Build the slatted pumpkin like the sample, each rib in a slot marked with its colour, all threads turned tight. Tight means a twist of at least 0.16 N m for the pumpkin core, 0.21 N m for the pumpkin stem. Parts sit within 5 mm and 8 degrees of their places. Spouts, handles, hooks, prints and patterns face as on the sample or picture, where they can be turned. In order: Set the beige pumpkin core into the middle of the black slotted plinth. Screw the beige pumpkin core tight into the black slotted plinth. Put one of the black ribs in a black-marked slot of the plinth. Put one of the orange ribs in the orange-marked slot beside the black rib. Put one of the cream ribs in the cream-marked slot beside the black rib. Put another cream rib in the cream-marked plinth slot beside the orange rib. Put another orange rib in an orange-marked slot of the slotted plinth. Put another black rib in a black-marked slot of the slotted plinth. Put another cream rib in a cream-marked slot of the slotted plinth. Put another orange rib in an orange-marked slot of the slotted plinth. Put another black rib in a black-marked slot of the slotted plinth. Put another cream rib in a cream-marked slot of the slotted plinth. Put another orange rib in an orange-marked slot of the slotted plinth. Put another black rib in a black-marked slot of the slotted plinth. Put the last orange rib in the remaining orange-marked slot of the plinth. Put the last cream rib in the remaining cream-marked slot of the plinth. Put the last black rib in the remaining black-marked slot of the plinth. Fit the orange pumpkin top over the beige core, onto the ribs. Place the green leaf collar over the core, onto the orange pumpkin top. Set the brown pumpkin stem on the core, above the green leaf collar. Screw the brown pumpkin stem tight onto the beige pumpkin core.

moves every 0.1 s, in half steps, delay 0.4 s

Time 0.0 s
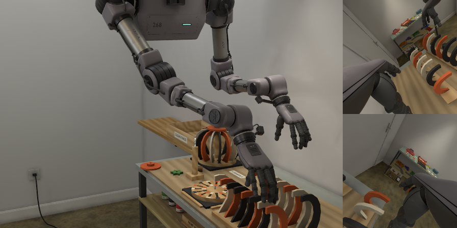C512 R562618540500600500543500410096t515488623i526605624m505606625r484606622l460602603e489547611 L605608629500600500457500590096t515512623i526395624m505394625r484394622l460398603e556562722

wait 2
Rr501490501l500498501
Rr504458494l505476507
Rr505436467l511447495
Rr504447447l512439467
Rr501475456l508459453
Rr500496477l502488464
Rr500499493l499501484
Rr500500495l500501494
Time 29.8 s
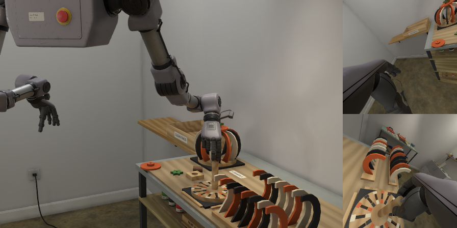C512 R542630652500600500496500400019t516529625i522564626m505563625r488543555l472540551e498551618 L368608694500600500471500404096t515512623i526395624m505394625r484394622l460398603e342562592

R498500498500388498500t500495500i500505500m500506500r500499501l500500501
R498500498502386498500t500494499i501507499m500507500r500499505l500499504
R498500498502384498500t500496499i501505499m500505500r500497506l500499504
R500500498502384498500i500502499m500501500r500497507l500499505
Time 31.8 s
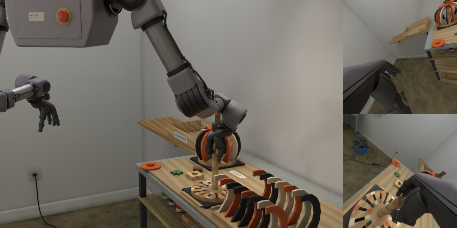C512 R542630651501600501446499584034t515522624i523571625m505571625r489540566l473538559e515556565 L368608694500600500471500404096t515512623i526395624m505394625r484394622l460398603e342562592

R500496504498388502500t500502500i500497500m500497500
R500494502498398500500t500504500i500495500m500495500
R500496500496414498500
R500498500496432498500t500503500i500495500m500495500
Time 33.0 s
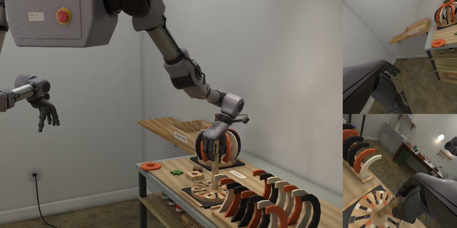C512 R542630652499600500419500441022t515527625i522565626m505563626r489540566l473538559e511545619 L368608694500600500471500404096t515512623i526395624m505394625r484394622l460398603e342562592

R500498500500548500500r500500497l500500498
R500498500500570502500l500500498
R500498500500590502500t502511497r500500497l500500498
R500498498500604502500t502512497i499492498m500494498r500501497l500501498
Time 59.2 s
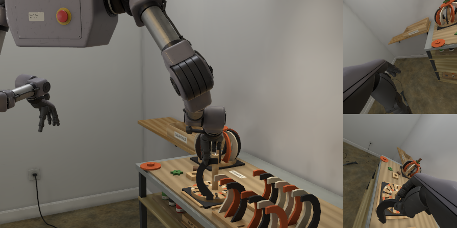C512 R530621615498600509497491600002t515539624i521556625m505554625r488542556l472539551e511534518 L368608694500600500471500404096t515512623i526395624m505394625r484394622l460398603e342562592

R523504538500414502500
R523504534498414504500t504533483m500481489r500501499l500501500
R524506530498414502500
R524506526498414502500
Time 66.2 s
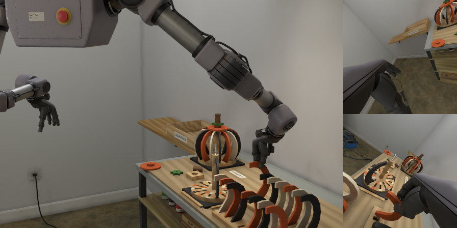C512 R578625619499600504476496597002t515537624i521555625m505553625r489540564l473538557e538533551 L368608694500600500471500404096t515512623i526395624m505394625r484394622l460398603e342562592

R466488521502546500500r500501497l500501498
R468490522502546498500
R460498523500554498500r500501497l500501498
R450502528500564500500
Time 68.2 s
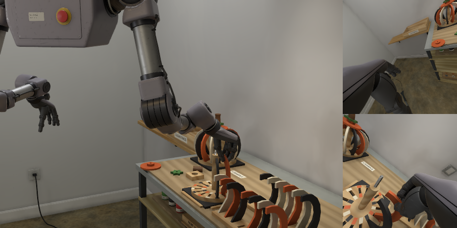C512 R549625635507600504589492545002t515538624i521555626m505553626r488542556l472540552e490562549 L368608694500600500471500404096t515512623i526395624m505394625r484394622l460398603e342562592

R498506500
R500508500
R500510500
R500512500
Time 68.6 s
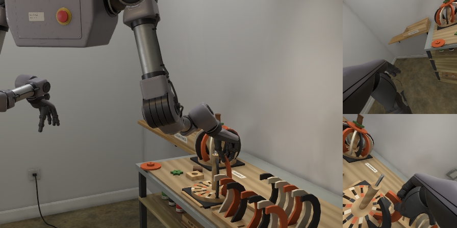C512 R550626635507600506585491551002t515538624i521555626m505553626r488542556l472540552e491561547 L368608694500600500471500404096t515512623i526395624m505394625r484394622l460398603e342562592

R500512500
R500510500
R500508500
R500506500t502519493i499489496m500490495
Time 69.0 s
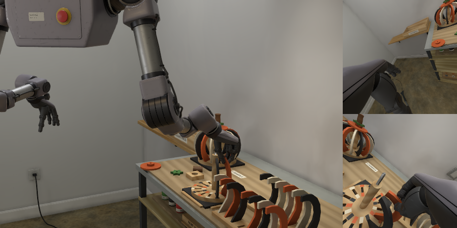C512 R550628635507600506585491551002t515538624i521555626m505553626r488542556l472540552e491561548 L368608694500600500471500404096t515512623i526395624m505394625r484394622l460398603e342562592

R500506500t500502500i500499500m500499500
Rt500499500i500501500m500501500
R502502500
Rt500500499i500501499m500501499
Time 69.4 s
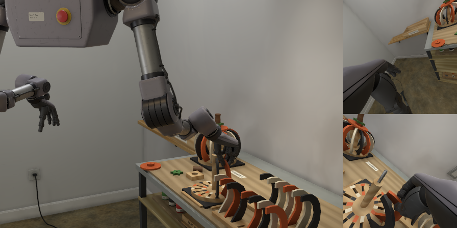C512 R549630635507600506585491551002t515538624i521555626m505553626r488542556l472540552e490561549 L368608694500600500471500404096t515512623i526395624m505394625r484394622l460398603e342562592

R502500502t500500499
Rt500496500i500505500m500504500
Rt500495500m500507499r500499504l500499503
Rt500496500m500506499r500498506l500499504
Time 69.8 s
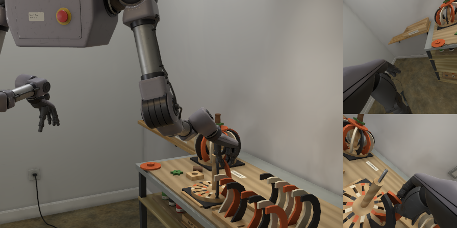C512 R550630635507600506585491551006t515535624i521557626m505555626r488542556l472540552e490561549 L368608694500600500471500404096t515512623i526395624m505394625r484394622l460398603e342562592

Rt500500501i500501500m500503500r500498508l500499505
R500492500l500499505
R500474498t500502500r500500504
R505466492500510500500t500499500i500502500m500501500
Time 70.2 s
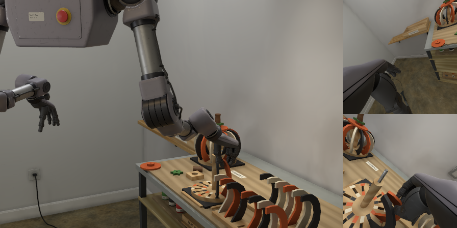C512 R550630635507600506585491551014t515531624i522561626m505560625r488542558l473539553e491562549 L368608694500600500471500404096t515512623i526395624m505394625r484394622l460398603e342562592

R514474479500530500500l500500501
R525484464500548502500
R540484449498560502500m500501500
R557480440498568502500
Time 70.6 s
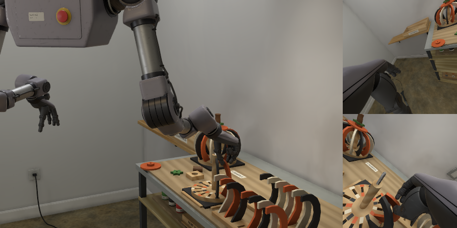C512 R550627635508600506586490551014t515532625i522561626m505562625r489540565l473538559e491561548 L368608694500600500471500404096t515512623i526395624m505394625r484394622l460398603e342562592

R572480433498576504500
R584484432498580504500
R594492433498582504500
R595502437500580504500
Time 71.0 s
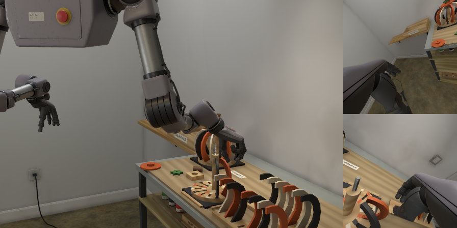C512 R556623626508600503598492518018t515531625i522563626m505563625r489540566l473538559e493560547 L368608694500600500471500404096t515512623i526395624m505394625r484394622l460398603e342562592

R587514441500578504500
R581522442500578504500
R564526449502574504500
R547526460502564502500
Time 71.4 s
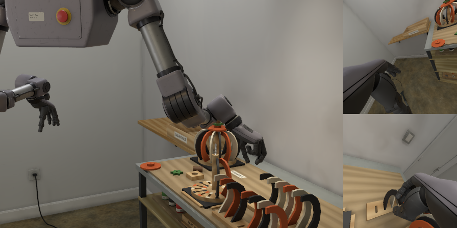C512 R573621613505600499593495464018t515531625i522563626m505563625r489540566l473538559e506557551 L368608694500600500471500404096t515512623i526395624m505394625r484394622l460398603e342562592

R528528474500550502500
R513532489500532500500
R502536496500516500500
R500530498
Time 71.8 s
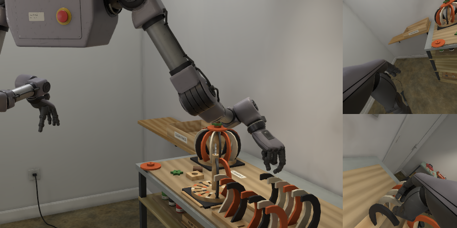C512 R588625602501600499563498422018t515531625i522563626m505563625r489540566l473538559e518554561 L368608694500600500471500404096t515512623i526395624m505394625r484394622l460398603e342562592

R500516500498500500500
hold
hold
hold
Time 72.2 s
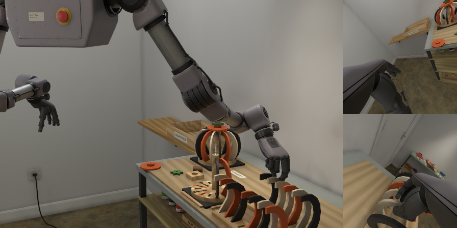C512 R590632600501600499545499411018t515531625i522563626m505563625r489540566l473538559e520554572 L368608694500600500471500404096t515512623i526395624m505394625r484394622l460398603e342562592

hold
R502500498t500504500i500497500m500497500
Rt500506500i499494500m500495500
Rm500495500
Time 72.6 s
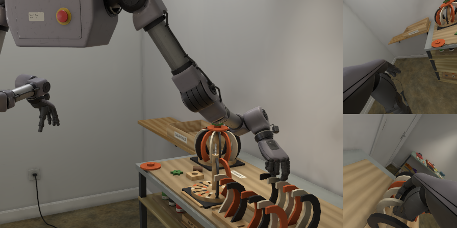C512 R590633600501600498546498411018t515531625i522563626m505563625r489540566l473538559e520554574 L368608694500600500471500404096t515512623i526395624m505394625r484394622l460398603e342562592

Rt500506500i499494500m500495500
Rt500505500i499494500m500495500
R500496500t500502500i499493500m500495500
R500480500t501508497i500495498m500497498
R502466500500496500500t503523491i499489495m500491495r500500498l500500498
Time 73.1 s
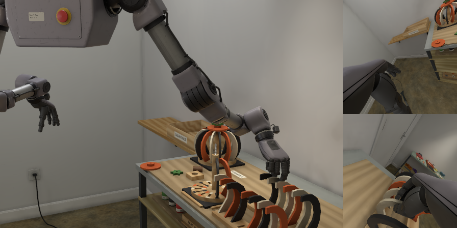C512 R591633599501600498546498411008t515536625i521558626m505559625r489540566l473538559e520554574 L368608694500600500471500404096t515512623i526395624m505394625r484394622l460398603e342562592

R510466503500480500500t505536482i499485491m500486491r500500497
R519476508500464500500t506537481i499482491m500484491l500500497
R525484514500460500500i498480491m500483491r500500497
R532482521500460498500r500500497l500500498
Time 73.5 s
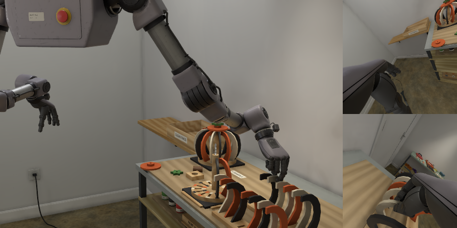C512 R591630599501600498546498411004t514536625i521555626m505556626r489540566l473538559e520554573 L368608694500600500471500404096t515512623i526395624m505394625r484394622l460398603e342562592

R544474532500454498500l500500498
R549468542500444498500r500500497l500500498
R545460560500432498500
R530458573500422498500r500501497l500501498
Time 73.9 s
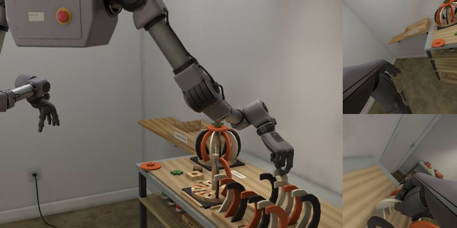C512 R595626602501600498565498424002t514539624i521556626m505556625r489540562l473538556e521553566 L368608694500600500471500404096t515512623i526395624m505394625r484394622l460398603e342562592

R501462582500416498500
R473470582502416498500
R445478582502418498500r500501499l500501498
R427482584502418498500
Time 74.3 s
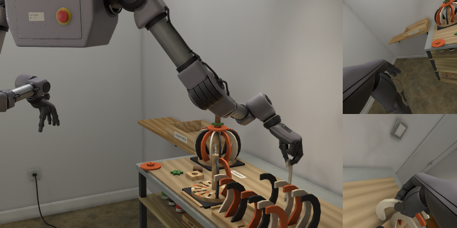C512 R604619611503600499591497458002t514539624i521555626m505556625r489540559l473538554e525550564 L368608694500600500471500404096t515512623i526395624m505394625r484394622l460398603e342562592

R417488582502422500500
R411492581504422500500
R412492577504426500500
R408492577504424500500
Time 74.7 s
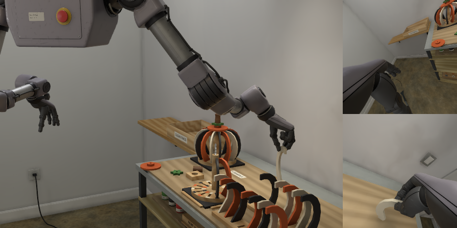C512 R597612628505600501599495515002t514539624i521555626m505556625r488542557l472539552e525549558 L368608694500600500471500404096t515512623i526395624m505394625r484394622l460398603e342562592

R406492575502424502500
R404492569502422502500
R401494564504418502500
R399496554504418502500
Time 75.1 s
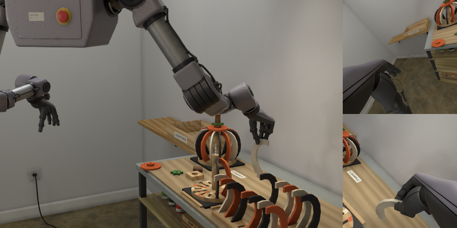C512 R580610645504600504577494564002t514539624i521555626m505556625r488542556l472540551e521551555 L368608694500600500471500404096t515512623i526395624m505394625r484394622l460398603e342562592

R395496540502416504500
R394496524502416504500
R394500500502412504500
R400504476502412504500
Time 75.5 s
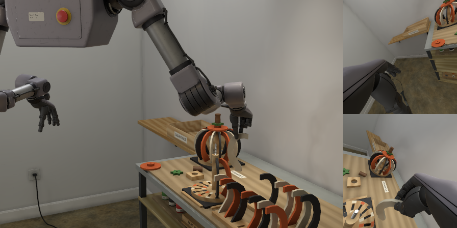C512 R560609658501600507531493595002t514539624i521555626m505556625r488542556l472540551e518553558 L368608694500600500471500404096t515512623i526395624m505394625r484394622l460398603e342562592

R412512447500414504500
R434520424500418504500
R467530407500422506500
R498540402498426506500
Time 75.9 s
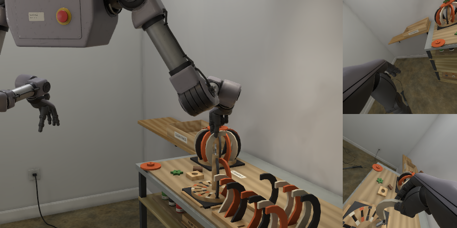C512 R539609661497600507472492596002t514539624i521555626m505556625r488542556l472540551e518554561 L368608694500600500471500404096t515512623i526395624m505394625r484394622l460398603e342562592

R521544417498440504500
R525542440498452504500
R523540462498462502500
R516536479498470502500
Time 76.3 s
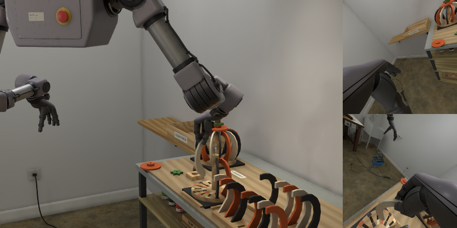C512 R529614645493600504426492566002t514539624i521555626m505556625r488542556l472540551e521551557 L368608694500600500471500404096t515512623i526395624m505394625r484394622l460398603e342562592

R509526491498482500500
R502514498
R500506498
hold
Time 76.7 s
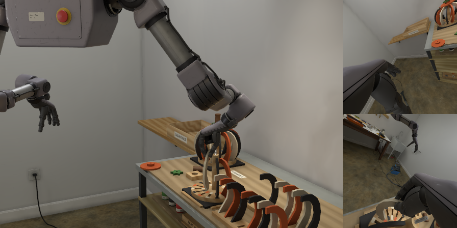C512 R533622634491600501408491539002t514539624i521555626m505556625r488542556l472540551e524550561 L368608694500600500471500404096t515512623i526395624m505394625r484394622l460398603e342562592

hold
hold
hold
hold
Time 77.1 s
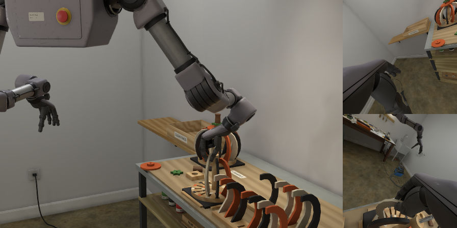C512 R534625633491600500406491534002t514539624i521555626m505556625r488542556l472540551e523552565 L368608694500600500471500404096t515512623i526395624m505394625r484394622l460398603e342562592

R500502500500504498500
R500502502502508496500
R500502502502508496500
R500502500
R500506500
R500508500
R500510500
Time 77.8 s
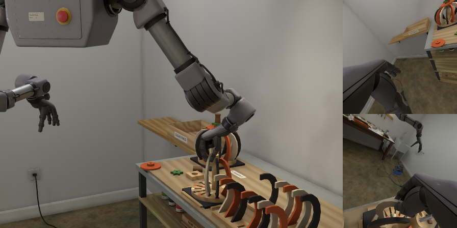C512 R534625634492600501408493537002t514539624i521555626m505556625r488542556l472540551e522552564 L368608694500600500471500404096t515512623i526395624m505394625r484394622l460398603e342562592

R500510500
R500500500
hold
hold
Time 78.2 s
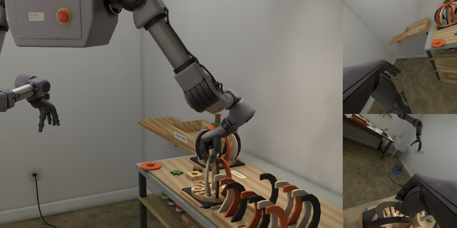C512 R534627634493600501408493538002t514539624i521555626m505556625r488542556l472540551e522552563 L368608694500600500471500404096t515512623i526395624m505394625r484394622l460398603e342562592

hold
hold
hold
R500498500
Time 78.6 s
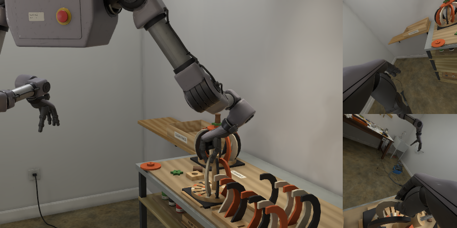C512 R534627634493600501408493538002t514539624i521555626m505556625r488542556l472540551e522552563 L368608694500600500471500404096t515512623i526395624m505394625r484394622l460398603e342562592

R500494500
R500492498
R500494498t507535482i498479490r500501499l500501500
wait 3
R502500502
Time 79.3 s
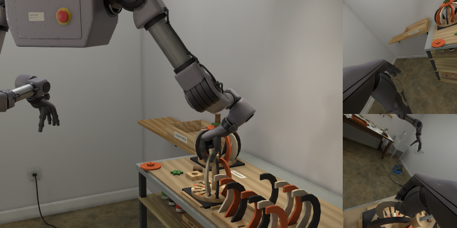C512 R534626634493600501408493538002t514539624i521555626m505556625r488542556l472540551e522551563 L368608694500600500471500404096t515512623i526395624m505394625r484394622l460398603e342562592

R504500502
R504502502
hold
R500506500
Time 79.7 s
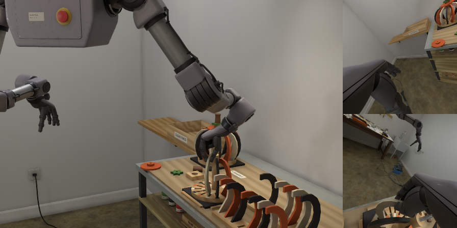C512 R534625634493600501408493538002t515539624i521555626m505555625r488543556l472541551e522551562 L368608694500600500471500404096t515512623i526395624m505394625r484394622l460398603e342562592

R500508500
R500510500
R500510500
R500510500
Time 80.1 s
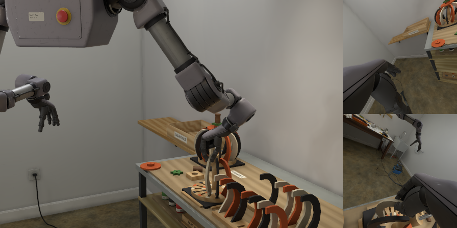C512 R535626634493600501408493538002t515539624i521555626m505555625r488543555l472541551e522551563 L368608694500600500471500404096t515512623i526395624m505394625r484394622l460398603e342562592

R500510500
R500508500
R500508500
R500508500t503519493i499489496m500491496
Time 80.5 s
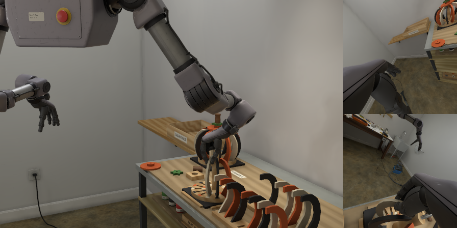C512 R535628634493600501408493538002t515539624i521555626m505555625r488543555l472541551e522552564 L368608694500600500471500404096t515512623i526395624m505394625r484394622l460398603e342562592

R500506500t499500500i500499500m500499500
Rt500499500i500501500m500501500
R498500502
Rt500500499i500501499m500501499
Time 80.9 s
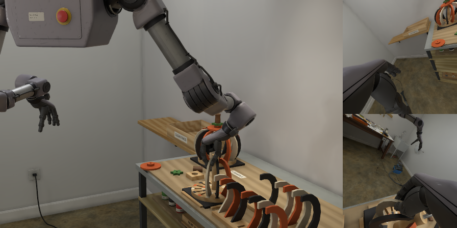C512 R535630634493600501408493538002t515539624i521555626m505556625r488543555l472541551e521553565 L368608694500600500471500404096t515512623i526395624m505394625r484394622l460398603e342562592

Ri500501500m500501500
Rt500496500i501505500m500505500r500500501
Rt501495500m500505500r500498505l500498504
Rt501496500m500503500r500499505l500499504
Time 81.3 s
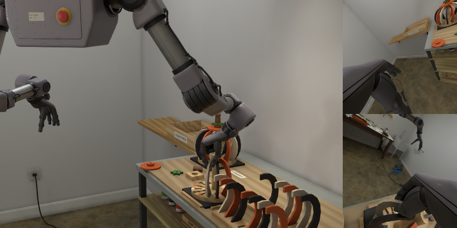C512 R534630634493600501408493538006t514536625i521557626m505557626r488543555l472541551e521553566 L368608694500600500471500404096t515512623i526395624m505394625r484394622l460398603e342562592

Rt501499500i500501500r500499505l500499504
Rm500499500r500499505l500499504
Rt500501500i500499499r500499505l500499504
Rr500499504l500499504
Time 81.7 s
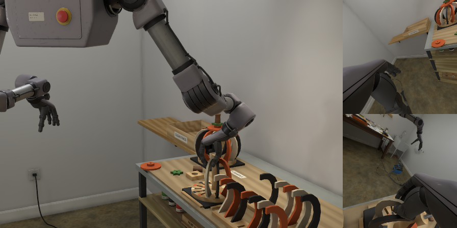C512 R534630634493600501408493538014t515532624i522562626m505562625r488542558l472539553e520553566 L368608694500600500471500404096t515512623i526395624m505394625r484394622l460398603e342562592

Rl500499502
R498490500
R498474500500502500500
R503462488500512498500t500498500i500502500m500502500
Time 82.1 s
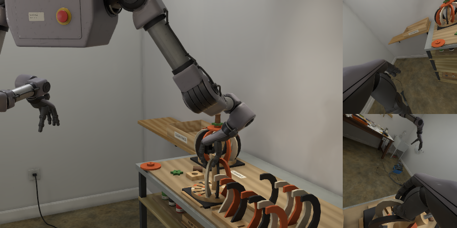C512 R534630634493600501408493538014t515532624i522561625m505561625r489541564l473538558e520553566 L368608694500600500471500404096t515512623i526395624m505394625r484394622l460398603e342562592

R510460471500524498500
R519468443498538498500
R530478420498550498500
R536496405498556496500
